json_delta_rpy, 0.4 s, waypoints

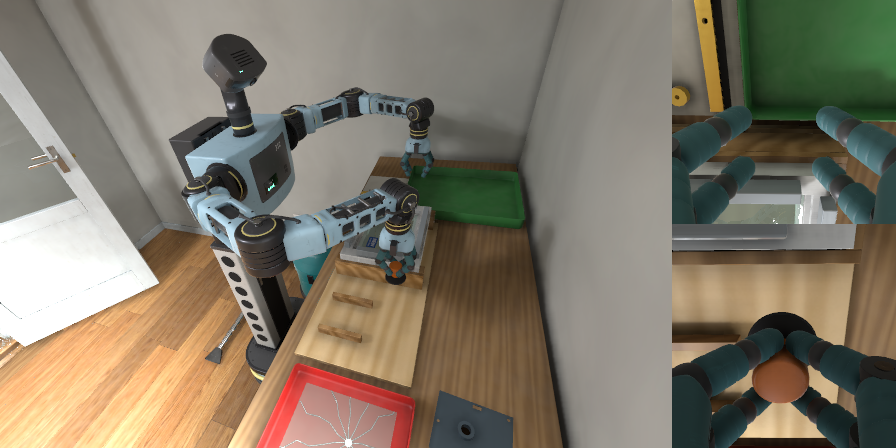R 519 -145 152, -1 0 -100, 100 -1 -1, 0, tips 20 -8 129, 19 9 130, -19 10 130, -19 -13 130. L 503 321 179, 0 0 -100, 100 0 0, 38, tips 19 27 131, 19 -27 131, -19 -27 131, -19 27 131. Base. Camera 623 -715 756, -33 72 -61, 94 33 -11

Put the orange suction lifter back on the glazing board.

{"right": {"position": {"x": 25.4, "y": -89.7, "z": -61.7}, "rotation": {"roll": -0.4, "pitch": 0.0, "yaw": -0.1}, "thumb": {"thumb_x": -2.0, "thumb_y": 9.9, "thumb_z": -5.0}, "index": {"index_x": 0.0, "index_y": -17.1, "index_z": -9.1}, "middle": {"middle_x": 0.0, "middle_y": -18.0, "middle_z": -9.0}, "ring": {"ring_x": 0.0, "ring_y": 18.8, "ring_z": -9.0}}, "left": {"position": {"x": 0.0, "y": -0.2, "z": 0.0}, "rotation": {"roll": 0.1, "pitch": 0.0, "yaw": 0.0}, "thumb": {"thumb_x": 0.0, "thumb_y": -0.1, "thumb_z": 0.0}, "index": {"index_x": 0.0, "index_y": 0.2, "index_z": 0.0}, "middle": {"middle_x": 0.0, "middle_y": 0.2, "middle_z": 0.0}, "ring": {"ring_x": 0.0, "ring_y": 0.4, "ring_z": -0.1}}, "base": {"forward": -0.2, "left": 0.0, "turn_left": 0.0}}
